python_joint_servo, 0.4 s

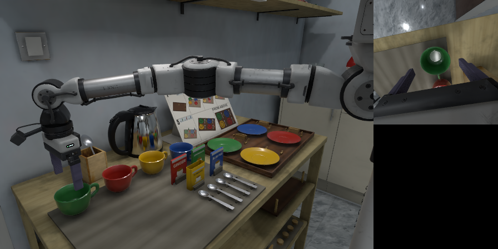R joints -36 93 -101 41 -80 85 -34, 628 581 117, -1 0 -100, 94 35 -1, 110. Torso joints 676. Base. Camera -16 559 461, 83 -44 -34, -47 -88 -1
arm.servo_j([-0.628, 1.617, -1.760, 0.716, -1.389, 1.482, -0.602])
arm.gripper.move(0.110)
torso.move(0.676)
base.move(0.000, 0.000, 0.000)

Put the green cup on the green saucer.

arm.servo_j([-0.611, 1.567, -1.780, 0.742, -1.411, 1.427, -0.592])
